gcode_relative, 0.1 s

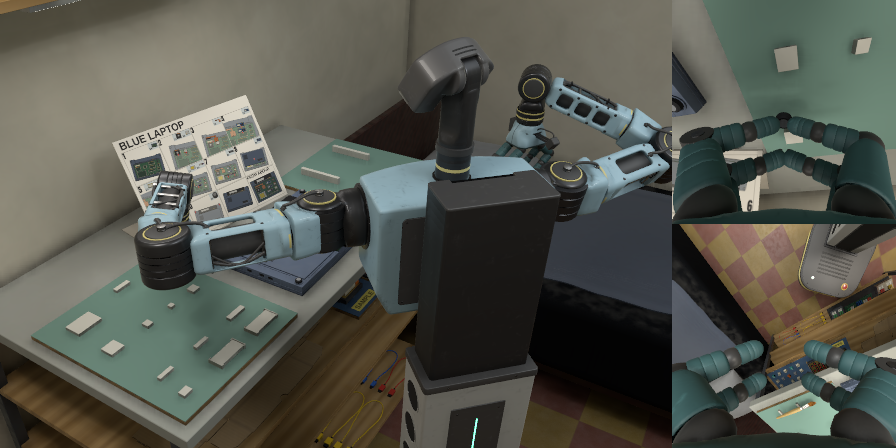R 301 -284 1036, 0 -1 -100, -25 97 -1, 34, tips 19 -25 110, 19 25 109, -19 25 109, -19 -25 110. L 362 519 874, 17 13 -98, -58 82 1, 5, tips 19 10 109, 19 -11 109, -19 -5 108, -19 6 108. Base. Camera -900 434 1740, 82 -19 -53, -23 -97 0

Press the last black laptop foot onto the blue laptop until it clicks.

T2 G91 G1 X8.8 Y-25.7 Z-0.1 A0.0 B0.0 C0.0 S0.0
